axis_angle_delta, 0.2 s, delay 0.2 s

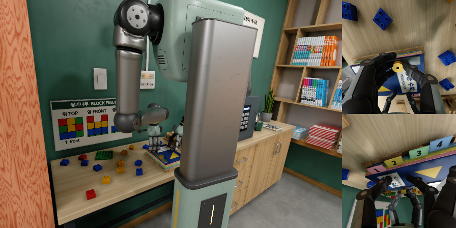R 325 -74 57, -1 53 -85, -100 4 4, 31, tips 0 -25 144, 23 103 129, 0 24 147, -23 103 129. L 320 48 66, -6 1 -100, 99 -10 -6, 19, tips 0 17 145, 23 -14 146, 0 -20 147, -23 -15 146. Base. Camera -562 388 534, 86 -43 -26, -43 -90 7

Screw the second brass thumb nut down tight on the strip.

right position: -0.2 0.0 -0.4; rotation: -0.31 0.94 0.15 0.7; gripper: 3.4; thumb: 0.0 -0.3 0.1; index: 0.0 0.0 0.0; middle: 0.0 0.0 0.0
left position: 0.4 -0.4 0.0; rotation: -0.01 0.00 -1.00 53.8; gripper: 0.3; thumb: 0.0 -1.7 -0.8; index: 0.0 0.7 -0.3; middle: 0.0 1.3 -0.4; ring: 0.0 0.8 -0.3
base: 0.0 0.0 0.0
